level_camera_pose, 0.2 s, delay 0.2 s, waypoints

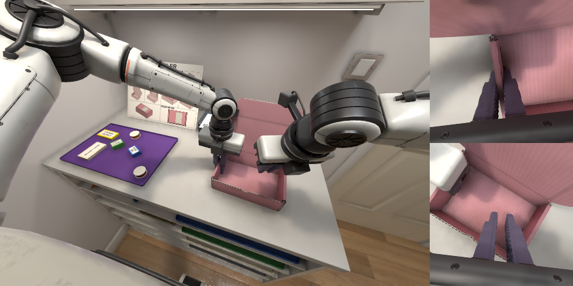R 144 331 250, -3 92 39, 100 1 5, 14. L 18 426 318, 0 100 0, 93 0 -36, 9. Base. Head 17 43. Camera 451, 0 68 73, 100 0 0
R536583312497592539600501505014 L505607329500600500593500464009 B500500500 E500500

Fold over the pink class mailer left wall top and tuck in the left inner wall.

R521583312479577560595502531014 L505606329500600500593500464008
